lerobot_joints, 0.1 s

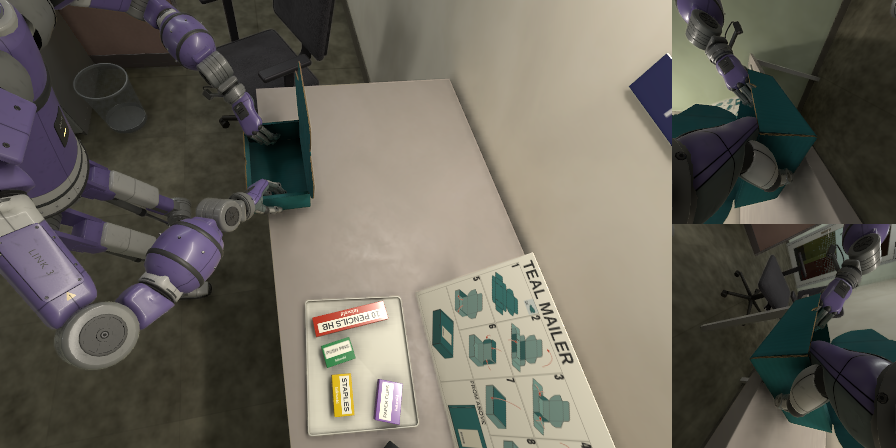R joints 58 56 -71 115 29 -30 -28, 461 -122 22, 65 -8 -76, 6 100 -5, 5, tips 15 41 124, 21 60 125, 4 61 124, -12 61 121. L joints 49 54 -60 116 35 -34 -38, 459 126 21, 64 8 -77, -6 100 6, 5, tips 15 -42 124, 21 -61 124, 4 -62 125, -13 -63 121. Torso joints 456. Base. Camera 478 -536 810, 15 40 -91, 98 -17 9
{"right_j1.pos": 58.3, "right_j2.pos": 56.2, "right_j3.pos": -71.5, "right_j4.pos": 115.4, "right_j5.pos": 28.7, "right_j6.pos": -29.6, "right_j7.pos": -28.4, "right_grip.pos": 5, "right_thumb_x.pos": 14.7, "right_thumb_y.pos": 40.8, "right_thumb_z.pos": 123.7, "right_index_x.pos": 20.8, "right_index_y.pos": 60.0, "right_index_z.pos": 124.5, "right_middle_x.pos": 3.7, "right_middle_y.pos": 60.9, "right_middle_z.pos": 123.8, "right_ring_x.pos": -12.4, "right_ring_y.pos": 60.9, "right_ring_z.pos": 121.0, "left_j1.pos": 49.1, "left_j2.pos": 54.1, "left_j3.pos": -59.8, "left_j4.pos": 115.7, "left_j5.pos": 34.6, "left_j6.pos": -33.5, "left_j7.pos": -38.3, "left_grip.pos": 5, "left_thumb_x.pos": 15.0, "left_thumb_y.pos": -41.9, "left_thumb_z.pos": 123.7, "left_index_x.pos": 21.0, "left_index_y.pos": -61.0, "left_index_z.pos": 124.1, "left_middle_x.pos": 4.3, "left_middle_y.pos": -62.3, "left_middle_z.pos": 124.7, "left_ring_x.pos": -12.5, "left_ring_y.pos": -62.8, "left_ring_z.pos": 121.1, "t1.pos": 455.8, "forward.pos": 0.0, "left.pos": 0.0, "turn_left.pos": 0.0}

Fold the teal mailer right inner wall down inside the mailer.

{"right_j1.pos": 58.1, "right_j2.pos": 56.3, "right_j3.pos": -71.4, "right_j4.pos": 115.1, "right_j5.pos": 28.5, "right_j6.pos": -29.3, "right_j7.pos": -28.4, "right_grip.pos": 0, "right_thumb_x.pos": 17.8, "right_thumb_y.pos": 55.8, "right_thumb_z.pos": 117.7, "right_index_x.pos": 20.4, "right_index_y.pos": 51.7, "right_index_z.pos": 122.0, "right_middle_x.pos": 3.9, "right_middle_y.pos": 57.2, "right_middle_z.pos": 122.0, "right_ring_x.pos": -12.2, "right_ring_y.pos": 58.8, "right_ring_z.pos": 120.2, "left_j1.pos": 49.1, "left_j2.pos": 53.9, "left_j3.pos": -59.8, "left_j4.pos": 115.6, "left_j5.pos": 34.3, "left_j6.pos": -33.8, "left_j7.pos": -38.2, "left_grip.pos": 0, "left_thumb_x.pos": 17.5, "left_thumb_y.pos": -58.5, "left_thumb_z.pos": 117.0, "left_index_x.pos": 20.8, "left_index_y.pos": -50.1, "left_index_z.pos": 120.1, "left_middle_x.pos": 4.4, "left_middle_y.pos": -59.3, "left_middle_z.pos": 123.7, "left_ring_x.pos": -12.5, "left_ring_y.pos": -61.8, "left_ring_z.pos": 121.0, "t1.pos": 455.7, "forward.pos": 2.7, "left.pos": -9.6, "turn_left.pos": 0.3}
